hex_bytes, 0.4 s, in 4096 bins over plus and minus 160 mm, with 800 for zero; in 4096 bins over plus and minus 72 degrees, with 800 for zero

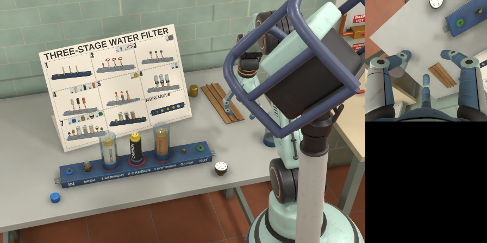R 208 1081 1315, -1 100 0, -68 0 73, 69, tips 0 -42 147, 37 21 147, -37 22 147. Base. Camera 1266, 0 65 76, 100 -1 0

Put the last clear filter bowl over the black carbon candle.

43D5CF8917FD8045FE826800800800800800800800800800800800800
